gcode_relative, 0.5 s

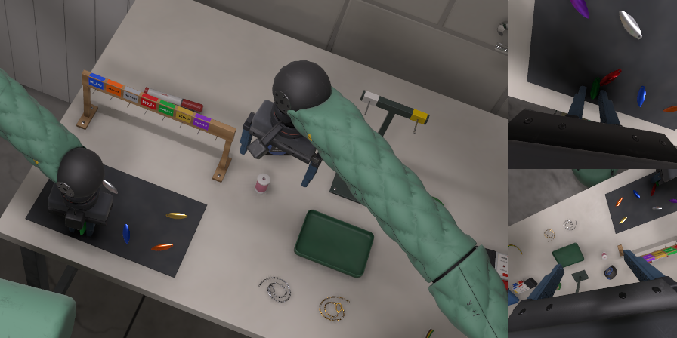R 619 -172 308, 0 0 -100, 0 100 0, 110. L 465 126 12, 0 0 -100, 29 -96 0, 24. Camera -136 -308 1444, 53 12 -84, 45 -88 16

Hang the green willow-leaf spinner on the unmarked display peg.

T1 G91 G1 X0.0 Y-0.1 Z0.0
T2 G91 G1 X-1.7 Y6.6 Z0.9
